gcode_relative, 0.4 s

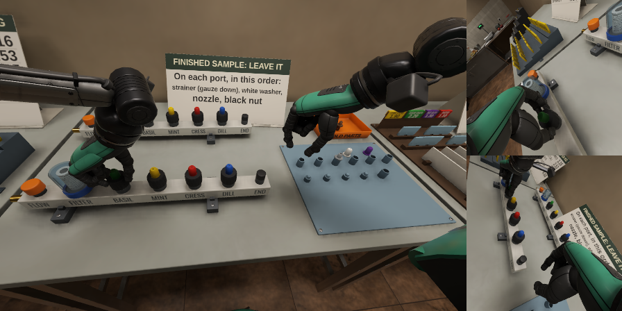R 368 -260 171, 0 0 -100, 82 57 0, 13, tips 15 27 124, 15 66 126, 7 43 74, -10 40 66, -22 39 59. L 462 116 88, 0 -1 -100, -25 -97 1, 29, tips 17 -25 124, 24 -70 125, 5 -68 124, -10 -43 56, -22 -42 51. Base. Head -19 36. Camera 149 -29 408, 67 -26 -69, -32 -95 5

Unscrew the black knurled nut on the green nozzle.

T1 G91 G1 X0.0 Y0.0 Z0.0 A0.0 B0.0 C0.0 S13.3
T2 G91 G1 X0.2 Y0.5 Z0.2 A-0.1 B0.4 C16.0 S14.1
T2 M100 (thumb) -0.2 -3.1 -1.0
T2 M100 (index) -1.2 2.1 -1.1
T2 M100 (middle) -0.1 1.8 -0.4
